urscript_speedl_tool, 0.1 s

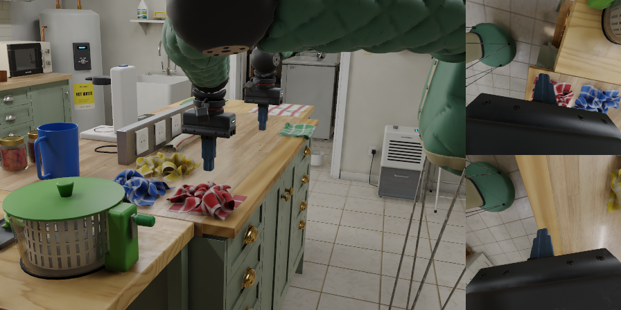R 100 318 1407, 0 100 0, -94 0 34, 0. L -47 318 994, 0 100 0, -94 0 33, 0. Base. Camera 1400, 1 28 96, 100 -2 0

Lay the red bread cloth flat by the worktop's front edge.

speedl(in_tool([0.010, 0.000, -0.002, 0.00, 0.00, 0.00]), a=5) # right
rq_move(255) # right
speedl(in_tool([0.010, 0.000, 0.002, 0.00, 0.00, 0.00]), a=5) # left
rq_move(255) # left
set_base([0.002, 0.093, -0.01])
